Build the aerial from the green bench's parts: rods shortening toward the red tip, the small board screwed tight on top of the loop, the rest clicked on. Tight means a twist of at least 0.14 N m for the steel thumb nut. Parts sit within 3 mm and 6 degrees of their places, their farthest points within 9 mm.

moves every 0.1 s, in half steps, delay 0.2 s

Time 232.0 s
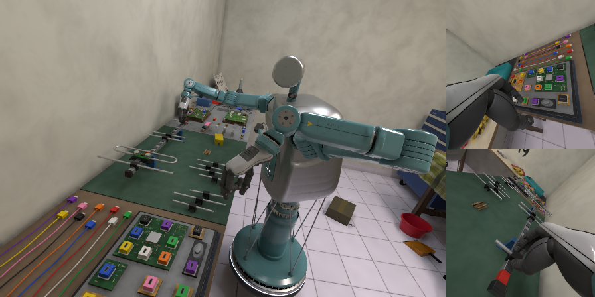C525 R456619584500600496480496402015t515532624i524562626m507562626e526582604 L519587373500600500584500554021t515478624i515428625m507457574e611541367

Rt500496500i500503500m500503500
Rt500495500
hold
Rt500495501
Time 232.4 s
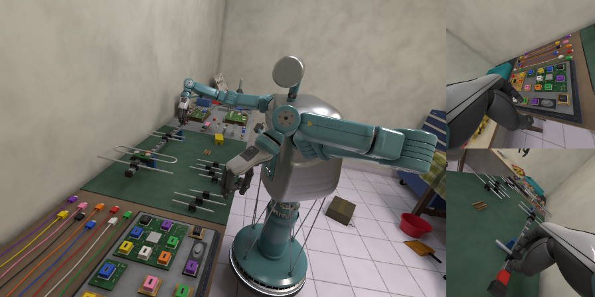C525 R456619584500600496480496402020t515530623i524565626m507565626e526582604 L519587373500600500584500554021t515478624i515428625m507457574e611541367

R501500502
R501484502t501495501
R501470502t501499501i500496500m500496500
R502474506503500501500t500504500i500495499m500495499
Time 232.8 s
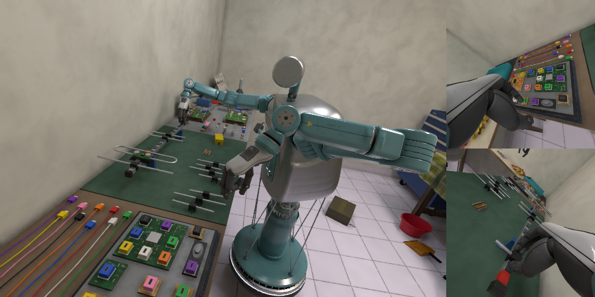C525 R456619584500600497480497402023t515527624i524565626m507566626e526582604 L519587373500600500584500554021t515478624i515428625m507457574e611541367

R505490513504500500500t500505500
R504500516504500500500t500505500i500498500
R503506514504500500500t500501500
R501516508t501508498i499496499m499495499
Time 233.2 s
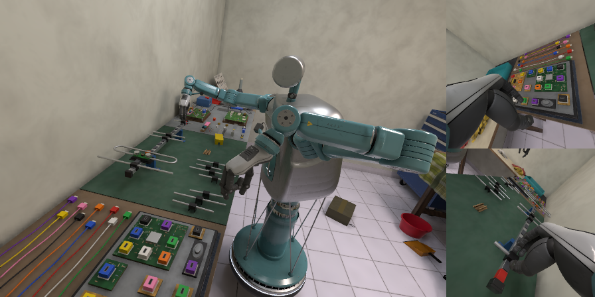C525 R457615586500600499480499402015t515530624i524561625m507561625e527580605 L519586373500600500584500554021t515478624i515428625m507457574e611541367

R501524504t500502500i500499500m499500500
R501530502t500508498i500496499m500497499
R500538504t499499501i501503501m500502501
R500538506
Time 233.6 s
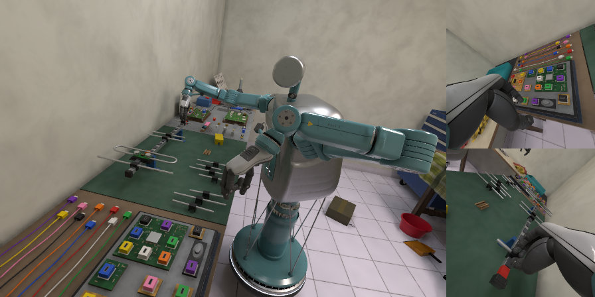C525 R457616586498600499480499402007t516535624i523556624m506558624e527581605 L519586372500600500584500554021t515478624i515428625m507457574e611541367

R501532508i501507502m500504502
R501518508m500505502
R501500508t500497500i501510503m501508503
R500486506i501510503
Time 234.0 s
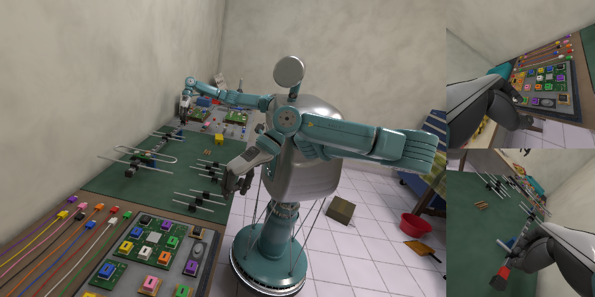C525 R457617586498600499480498402009t515534624i523557624m506559624e527582605 L519587372500600500584500554021t515478624i515428625m507457574e611541367

R501474502i501509502m500506502
R499476498i500501500m500501500
Ri500496499m500498499
R500500500m500497499
